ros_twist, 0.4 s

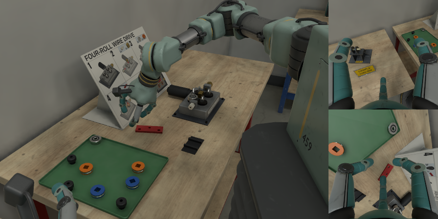R 454 -446 124, 35 -20 -92, 3 -98 22, 51, tips 0 -34 147, 29 17 147, -29 16 146. L 503 145 305, 69 -54 -47, -42 -84 35, 142, tips 0 82 147, 71 -41 147, -71 -41 147. Base. Camera 319 345 624, 4 -86 -51, -100 -5 0

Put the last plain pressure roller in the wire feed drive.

right_twist: {linear: {x: 0.194, y: -0.026, z: -0.034}, angular: {x: 0.16, y: 0.50, z: 0.36}}
right_gripper: {position: 0.051}
right_thumb: {thumb_x: 0.000, thumb_y: 0.000, thumb_z: 0.000}
right_index: {index_x: 0.000, index_y: 0.000, index_z: 0.000}
right_middle: {middle_x: 0.000, middle_y: 0.000, middle_z: 0.000}
left_twist: {linear: {x: 0.001, y: 0.001, z: -0.001}, angular: {x: 0.00, y: 0.00, z: 0.00}}
left_gripper: {position: 0.142}
left_thumb: {thumb_x: 0.000, thumb_y: 0.000, thumb_z: 0.000}
left_index: {index_x: 0.000, index_y: 0.000, index_z: 0.000}
left_middle: {middle_x: 0.000, middle_y: 0.000, middle_z: 0.000}
cmd_vel: {linear: {x: 0.000, y: 0.000}, angular: {z: 0.000}}
